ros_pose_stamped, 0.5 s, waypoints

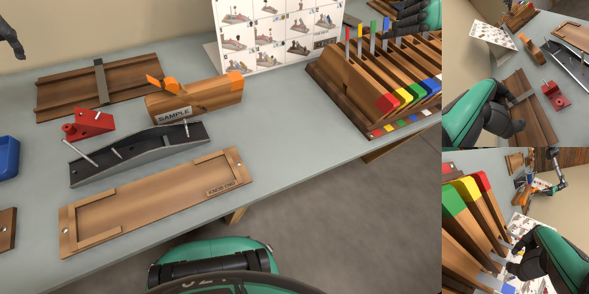R 571 -491 930, 63 16 -76, -24 97 1, 7, tips 16 31 125, 16 63 126, 7 44 67, -10 41 61, -21 40 55. L 545 338 947, 0 0 -100, -30 95 0, 16, tips 15 -25 125, 15 -68 126, 6 -44 74, -10 -40 66, -21 -39 59. Base. Camera 166 -11 1197, 48 -9 -87, -14 -99 3
right_pose: {position: {x: 0.5710, y: -0.4913, z: 0.9296}, orientation: {x: -0.110, y: 0.930, z: 0.047, w: 0.346}}
right_gripper: {position: 0.0072}
right_thumb: {thumb_x: 0.0158, thumb_y: 0.0313, thumb_z: 0.1252}
right_index: {index_x: 0.0159, index_y: 0.0627, index_z: 0.1257}
right_middle: {middle_x: 0.0068, middle_y: 0.0442, middle_z: 0.0674}
right_ring: {ring_x: -0.0095, ring_y: 0.0409, ring_z: 0.0607}
right_little: {little_x: -0.0213, little_y: 0.0402, little_z: 0.0547}
left_pose: {position: {x: 0.5447, y: 0.3385, z: 0.9474}, orientation: {x: -0.151, y: 0.988, z: 0.000, w: 0.001}}
left_gripper: {position: 0.0163}
left_thumb: {thumb_x: 0.0147, thumb_y: -0.0248, thumb_z: 0.1246}
left_index: {index_x: 0.0153, index_y: -0.0685, index_z: 0.1257}
left_middle: {middle_x: 0.0064, middle_y: -0.0439, middle_z: 0.0739}
left_ring: {ring_x: -0.0102, ring_y: -0.0404, ring_z: 0.0662}
left_little: {little_x: -0.0212, little_y: -0.0392, little_z: 0.0594}
base: {forward: 0.0000, left: 0.0000, turn_left: 0.000}

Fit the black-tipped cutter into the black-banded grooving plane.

right_pose: {position: {x: 0.5346, y: -0.4587, z: 0.9577}, orientation: {x: -0.006, y: 0.978, z: 0.025, w: 0.206}}
right_gripper: {position: 0.0117}
right_thumb: {thumb_x: 0.0148, thumb_y: 0.0283, thumb_z: 0.1242}
right_index: {index_x: 0.0149, index_y: 0.0649, index_z: 0.1257}
right_middle: {middle_x: 0.0066, middle_y: 0.0445, middle_z: 0.0712}
right_ring: {ring_x: -0.0095, ring_y: 0.0408, ring_z: 0.0635}
right_little: {little_x: -0.0213, little_y: 0.0392, little_z: 0.0587}
left_pose: {position: {x: 0.6278, y: 0.2644, z: 0.9077}, orientation: {x: -0.128, y: 0.992, z: 0.003, w: 0.005}}
left_gripper: {position: 0.0195}
left_thumb: {thumb_x: 0.0148, thumb_y: -0.0236, thumb_z: 0.1246}
left_index: {index_x: 0.0143, index_y: -0.0705, index_z: 0.1257}
left_middle: {middle_x: 0.0063, middle_y: -0.0440, middle_z: 0.0738}
left_ring: {ring_x: -0.0103, ring_y: -0.0396, ring_z: 0.0659}
left_little: {little_x: -0.0209, little_y: -0.0391, little_z: 0.0594}
base: {forward: 0.0000, left: -0.0001, turn_left: 0.000}
